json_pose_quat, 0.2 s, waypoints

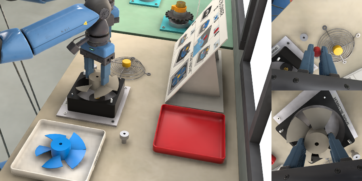R 362 -20 100, 0 0 -100, -81 58 0, 51. L 368 173 120, 0 0 -100, 87 50 0, 17. Base. Camera 435 -988 746, 4 81 -58, 100 -1 6
{"right": {"position": [0.362, -0.020, 0.100], "rotation": [0.001, -0.458, 0.889, 0.000], "gripper": 0.051}, "left": {"position": [0.368, 0.173, 0.120], "rotation": [0.000, 0.500, 0.866, 0.000], "gripper": 0.017}, "base": [0.000, 0.000, 0.000]}

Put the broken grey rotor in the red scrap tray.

{"right": {"position": [0.378, -0.027, 0.116], "rotation": [0.000, -0.446, 0.895, 0.000], "gripper": 0.041}, "left": {"gripper": 0.000}}
